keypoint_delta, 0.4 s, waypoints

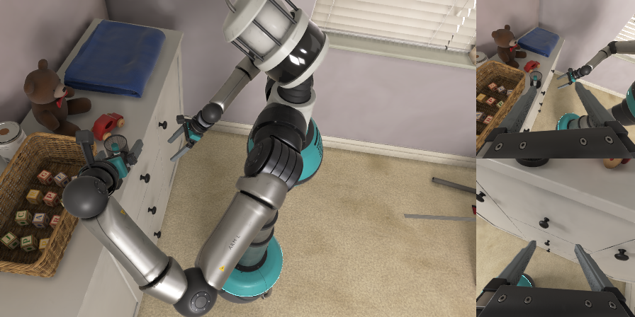R -149 997 782, -62 77 -15, -23 0 97, 80. L -208 614 470, -3 52 85, 93 -29 21, 80. Camera 1199, 8 79 60, 99 -10 0

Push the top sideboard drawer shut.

done
